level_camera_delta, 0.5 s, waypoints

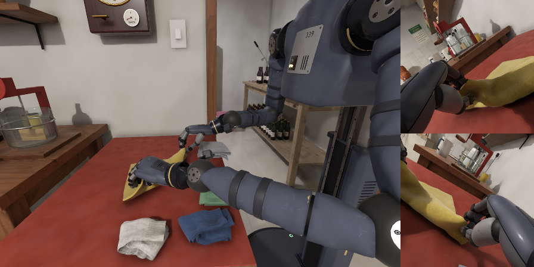R -69 316 669, -51 86 -10, -86 -50 7, 0, tips 14 43 122, 21 60 126, 4 54 124, -12 56 122, -28 58 110. L -173 318 462, -52 78 34, 73 62 -30, 2, tips 15 -40 123, 21 -57 125, 4 -57 125, -13 -56 122, -28 -57 110. Base. Camera 1161, -1 35 94, 100 3 0

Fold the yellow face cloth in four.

R493496500500500500536t501483502i499512499m500522502r500513500l500513500 L495495503500500500529t500515501i500489500m500489500r500487499l500485500 B500500500
